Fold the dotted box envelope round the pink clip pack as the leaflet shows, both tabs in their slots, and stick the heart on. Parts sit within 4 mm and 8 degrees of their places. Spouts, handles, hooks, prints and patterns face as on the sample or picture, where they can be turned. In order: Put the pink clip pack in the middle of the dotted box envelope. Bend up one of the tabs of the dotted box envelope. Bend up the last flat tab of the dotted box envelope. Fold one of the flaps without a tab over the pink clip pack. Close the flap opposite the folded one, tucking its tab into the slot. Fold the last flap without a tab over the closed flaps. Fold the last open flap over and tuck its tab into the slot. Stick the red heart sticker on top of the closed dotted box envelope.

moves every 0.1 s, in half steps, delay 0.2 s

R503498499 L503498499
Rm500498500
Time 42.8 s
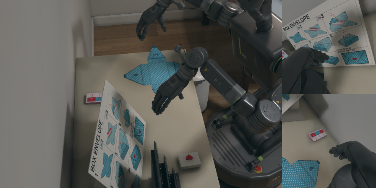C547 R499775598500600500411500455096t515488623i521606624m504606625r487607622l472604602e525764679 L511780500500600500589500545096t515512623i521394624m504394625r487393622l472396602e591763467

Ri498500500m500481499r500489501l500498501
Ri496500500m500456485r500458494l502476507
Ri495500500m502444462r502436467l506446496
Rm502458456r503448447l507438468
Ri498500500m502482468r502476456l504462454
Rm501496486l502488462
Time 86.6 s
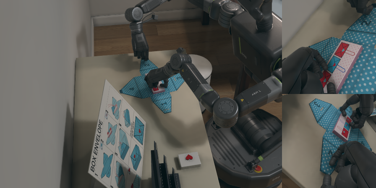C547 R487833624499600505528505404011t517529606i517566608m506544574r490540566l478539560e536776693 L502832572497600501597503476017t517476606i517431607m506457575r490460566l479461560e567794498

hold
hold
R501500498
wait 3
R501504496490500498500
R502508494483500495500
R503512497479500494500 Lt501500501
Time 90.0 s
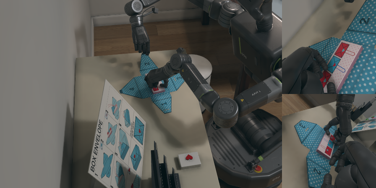C547 R489818615503599489528488405010t517530606i517566608m506544574r490540566l478539560e536774693 L502832572497600501597503476016t517475606i517431607m506457575r490460566l479461560e567794497

R503492499
R501484498
R494482487500510500500
R483490467503528499500
R472502446505550498500
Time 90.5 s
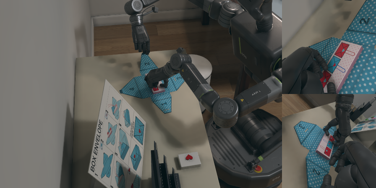C547 R489816615503599489527488404011t517529606i517566608m506544574r490540566l478539560e536774693 L502832572497600501597503476016t517475606i517431608m506457575r490460566l479461560e567794498

R460512426508568497500
R453516417508578497500e470484471 Lt500504502
R451516412508582497500
R450514414507582498500
R452514414507580498500
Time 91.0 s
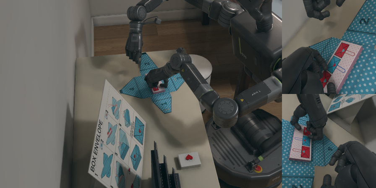C547 R480818600502600493477494403011t517529606i517566608m506544574r490540566l478539560e531773688 L502832572497600501597503476017t517475606i517431608m506457575r490460566l479461560e567794498

R451514412507582498500
R450516409507582498500 Lt500503502i499497501
R450516414507582498500e442472379
R454520420507580498500e451478373
R463528436506566500500e463494387 Lt500503502
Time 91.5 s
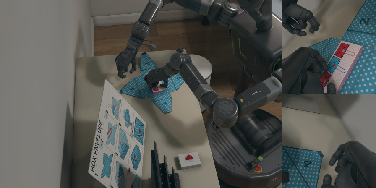C547 R468822579503600499421501439011t517529606i517566608m506544574r490540566l478539560e518766670 L502832572497600501597503476017t517476606i517430608m506457575r490460566l479461560e567794498

R479546462504538501500e477512427
R491556484502514501500 Lt500504501
R501548498501502498500 Lt500500501i500502500m500500499l500500499
R504532500501500496500 Lt501497500i501505499m500500497r500500497l500500497
R510516502 Lt500493499i501507498l501500497
